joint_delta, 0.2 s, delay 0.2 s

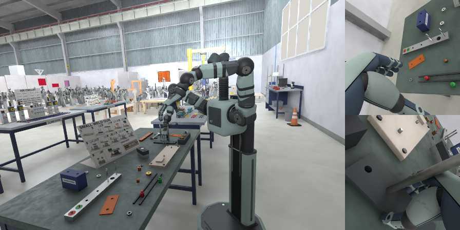R joints 134 30 -45 116 -54 -15 -89, 360 -369 13, 0 0 -100, 62 78 0, 50, tips 13 9 105, 17 71 105, 3 72 105, -11 72 102. L joints 166 20 30 99 42 -30 -18, 523 193 339, 0 0 -100, -100 0 0, 81, tips 13 10 103, 18 -89 104, 3 -89 105, -11 -90 102. Torso joints 720. Base. Camera 822 1005 518, -35 -92 -19, -93 37 -6

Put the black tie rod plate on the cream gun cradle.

R620596560516692459447485t504542486i500474495m501485497r500494500 L501500500500500500500500 B500500500
